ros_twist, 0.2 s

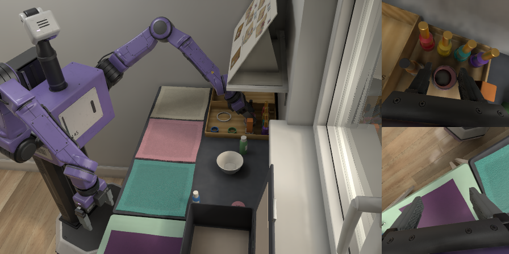R 427 -285 889, 0 0 -100, 0 100 0, 94. L 641 451 813, 52 29 -80, 50 -86 1, 54. Base. Camera 1075 -710 1829, -41 63 -66, 87 49 -7

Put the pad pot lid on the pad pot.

right_twist: {linear: {x: 0.000, y: 0.000, z: 0.000}, angular: {x: 0.00, y: 0.00, z: 0.00}}
right_gripper: {position: 0.094}
left_twist: {linear: {x: -0.026, y: -0.017, z: 0.018}, angular: {x: 0.04, y: -0.04, z: 0.00}}
left_gripper: {position: 0.054}
cmd_vel: {linear: {x: 0.000, y: 0.000}, angular: {z: 0.00}}
